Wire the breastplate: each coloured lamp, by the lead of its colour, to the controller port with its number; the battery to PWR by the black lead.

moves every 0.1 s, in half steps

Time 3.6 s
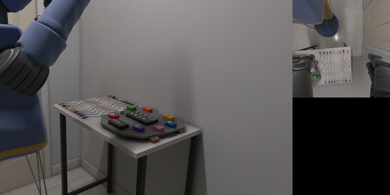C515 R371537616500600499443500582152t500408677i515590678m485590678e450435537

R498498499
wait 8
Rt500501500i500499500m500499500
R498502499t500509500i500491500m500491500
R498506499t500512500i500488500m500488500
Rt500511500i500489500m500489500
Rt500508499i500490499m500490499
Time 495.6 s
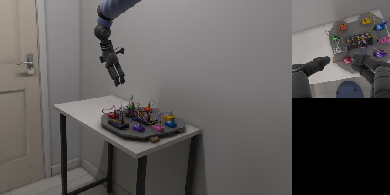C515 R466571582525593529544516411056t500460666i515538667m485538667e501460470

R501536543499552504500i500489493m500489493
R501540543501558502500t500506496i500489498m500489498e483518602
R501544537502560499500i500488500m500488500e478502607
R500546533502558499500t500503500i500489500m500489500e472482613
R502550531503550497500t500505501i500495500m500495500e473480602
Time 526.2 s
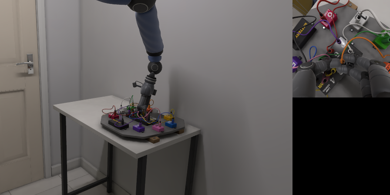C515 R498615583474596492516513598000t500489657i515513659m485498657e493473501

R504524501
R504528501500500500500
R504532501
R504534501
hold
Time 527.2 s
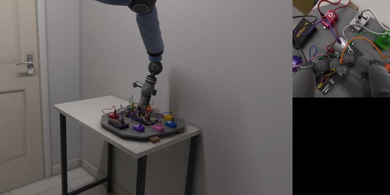C515 R498615583473596490515514598000t500488657i515512659m485497656e493473501

R496490501
hold
hold
Rt500523483i500478487m500487490
R497492503
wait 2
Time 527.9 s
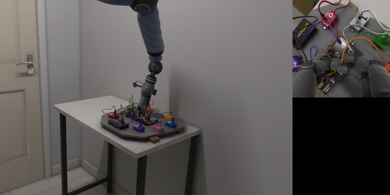C515 R498615582473596491515514598000t500490657i515513660m485498657e494472500

Rt500521485i500480488m500489491
Rt500510492i500489493m500501497
Rt500497499i500500498m500514502
Rt500492501i500504500m500519503
Rt500491501i500505499
Rt500492502
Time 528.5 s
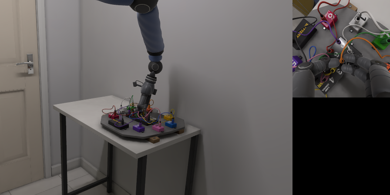C515 R498614583473596491515514598008t500484658i515516660m485514659e494472500

Rt500494501i500502500
hold
Rt500496502
hold
hold
R497500490499502502500
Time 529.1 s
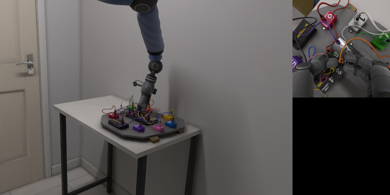C515 R498614584473596491515514598014t500481658i515518660m485517660e493472501

R497500488498502507500
R498502486497502511500
R498502486497504513500
R500504485497504511500
R500504484496504509500t500496502
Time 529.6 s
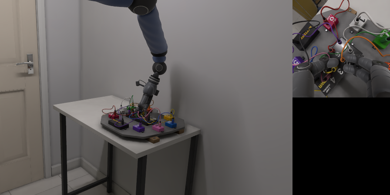C515 R498614582464593489516518597013t500481658i515518660m485516658e492474504

R496504486498502507500m500501502
Rt500502502m500498502
Rt500505501m500497502
Rt500505500
Rt500505500m500497502
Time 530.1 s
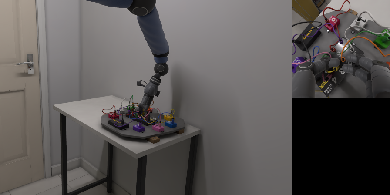C515 R498614581462592488516519597008t500485659i515519660m485513658e492475505

Rt500504500i500499500m500497502
Rt500504500m500497502
Rt500504500m500497502
Rt500504500m500497502
Rt500504500m500497502
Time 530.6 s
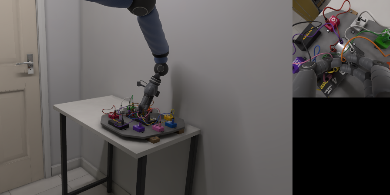C515 R498614581462592488516519597001t500490659i515520661m485508659e492475505

Rt500499499m500497501
Rt500500499m500500501
Rt500506496i500494498m500497499
Rt500512492i500490495m500494496
Rt500517488i500485492m500489493
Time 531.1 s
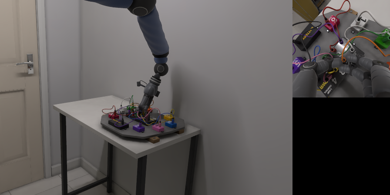C515 R498614581462592489516519597000t500493658i515520661m485504658e492475504

R497504495t500522482i500479488m500484489
R498506492t500522483i500478488m500484490
R498508492i500477487
R498512494m500484490
R498514494
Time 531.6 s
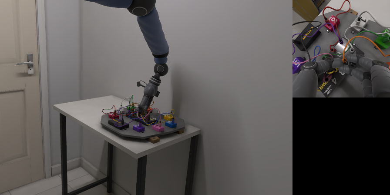C515 R498614581462592489516518597000t500494657i515520661m485503657e492475504

R498516494
hold
hold
R500518494498500501500
R500522494500500500500
R500524492500502500500
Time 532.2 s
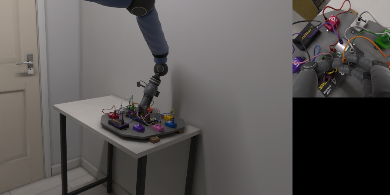C515 R498614581462592490515517597000t500494657i515519660m485502657e492475504

R500526492
R500528492
R500530494
hold
hold
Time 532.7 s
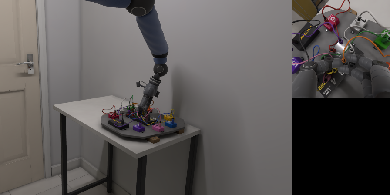C515 R498615582463592491515516598000t500493657i515518660m485502656e492476503

R502532491498500501500
R502536491502500499500
R502538491
R504540491496502501500
R502542491
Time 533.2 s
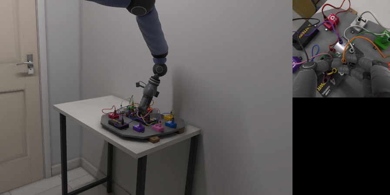C515 R498615582464593493515513598000t500492657i515518659m485501656e493476501

hold
hold
R500526492498502501500
R496512493500502500500e503502495
R496504493
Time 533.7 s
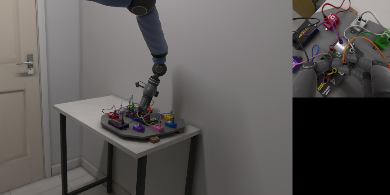C515 R498615582465593494515512598000t500492657i515518659m485501656e493475499

R497496495
R497494495
hold
R497496495500500500500t500523481m500485490
hold
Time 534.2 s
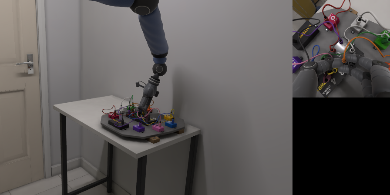C515 R498614581465593493515512598000t500494658i515519660m485502657e494474498

hold
Rt500522482
Rt500515487i500482491m500491494
Rt500500496i500491497m500505500
Rt500489501i500498500m500514503
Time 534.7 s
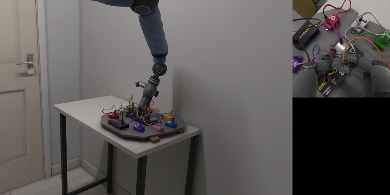C515 R498614581464593493514512598000t500493657i515518660m485504657e494474498

Rt500487502m500514503
Rt500486502m500512503
R497500495t500487502m500509502
Rt500488503m500507502
Rt500490503i500499499m500506502
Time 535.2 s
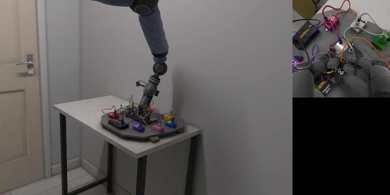C515 R498614582464593493514513598012t500482656i515518661m485517659e494473499

Rt500491504i500499499
Rt500491504
hold
Rt500491504
hold
Rt500492505
R493500489
R493484489m500502503
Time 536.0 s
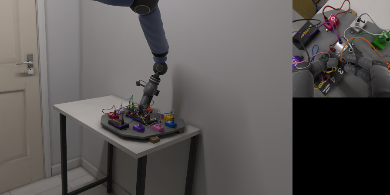C515 R498613582464593493514513598015t500480659i515517660m485520660e494473500

R494462491
R498424494m500498500
R501394496t500496499i500504499m500502498e513452478
R487384483t500493497i500513500m500510498e515442461
R467392461t500488501i500521507m500519505
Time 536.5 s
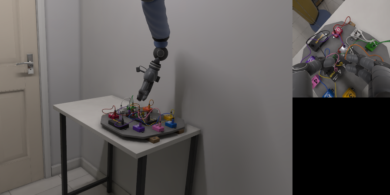C515 R497591579465594494515512598032t500470660i515524660m485525661e497463490

R450402443t500485511i500522517m500521516
R438412436t500482516i500518515m500517515
R439426440499500502500
R445436448i500508504m500508504e504476443
R460454465e502474468
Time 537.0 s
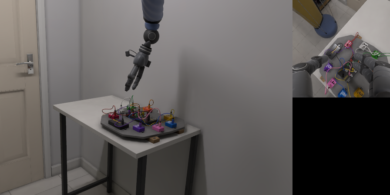C515 R484572564465594494515511598076t500449677i515548677m485548677e501454468

R474470478e501474487
R487484489t500499500e500482500
hold
hold
hold
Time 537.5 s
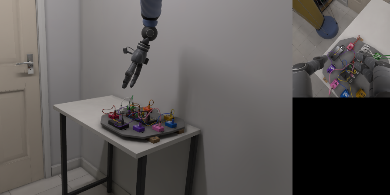C515 R482569562465593494515512598079t500448677i515551678m485550678e501450465

hold
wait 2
R494498500
hold
hold
R498496499
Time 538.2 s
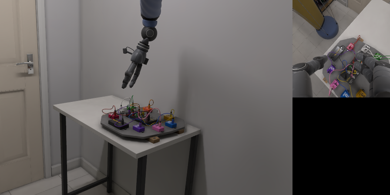C515 R481569562464593493515513598079t500448677i515551678m485550678e501450465

hold
hold
hold
hold
hold
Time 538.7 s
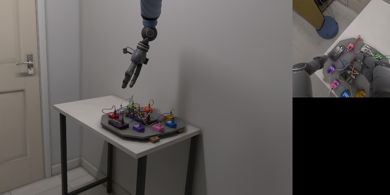C515 R481569562464593494515512598079t500448677i515551678m485550678e501450465

hold
hold
hold
hold
hold
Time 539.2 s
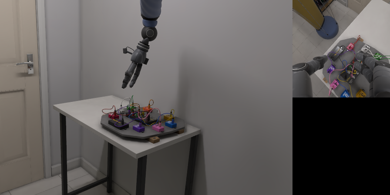C515 R481569562464593493515512598079t500448677i515551678m485550678e501450465

done
